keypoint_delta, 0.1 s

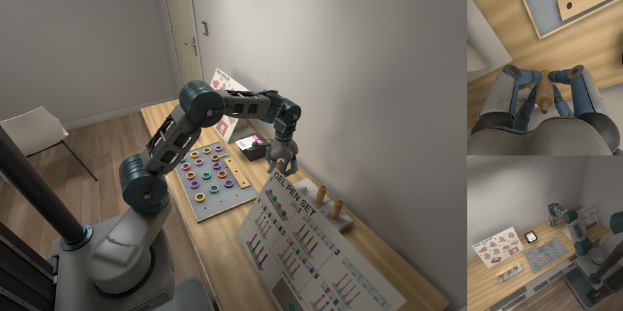R 147 631 657, 0 100 -1, 68 1 73, 22, tips 0 -21 155, 21 0 156, 0 19 155, -20 0 155. Base. Camera 757, -3 64 77, 100 5 0

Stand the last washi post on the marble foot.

R554500498516500510488499496t500512494i478500488m500480489r518500490 B500500500
